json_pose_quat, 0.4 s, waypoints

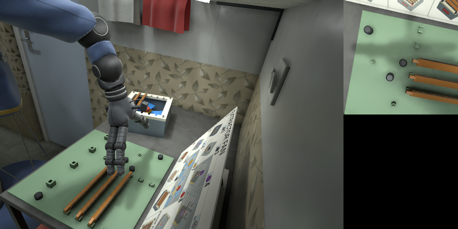R 398 -862 104, 17 -26 -95, -81 -58 1, 152, tips 0 -119 157, 15 117 161, -15 119 160. Base. Camera 143 -1279 521, 60 62 -50, 76 -65 11
{"arm": {"position": [0.398, -0.862, 0.104], "rotation": [0.076, 0.878, -0.451, 0.137], "gripper": 0.152, "thumb": [0.000, -0.119, 0.157], "index": [0.015, 0.117, 0.161], "middle": [-0.015, 0.119, 0.160]}, "base": [0.000, 0.000, 0.000]}

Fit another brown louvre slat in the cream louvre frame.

{"arm": {"position": [0.314, -0.970, 0.061], "rotation": [0.086, 0.861, -0.482, 0.135], "thumb": [0.000, -0.118, 0.156], "index": [0.015, 0.118, 0.160], "middle": [-0.015, 0.119, 0.159]}}
